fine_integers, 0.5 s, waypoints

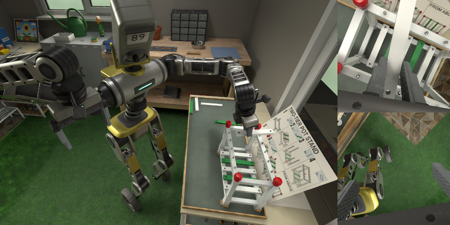R 247 -319 474, 0 0 -100, 0 -100 0, 110. L 538 183 302, 22 25 -94, 74 -67 0, 21. Base. Camera 651 -405 844, -53 54 -66, 72 69 -1
24708,-31853,47379,31411,2,8,11000,53766,18261,30211,-27095,-11951,-4694,2091,0,0,0

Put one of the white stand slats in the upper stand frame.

24698,-31840,47375,31420,2,7,11000,58401,9553,29539,-28283,-9761,-4984,45,-1,-2,-4
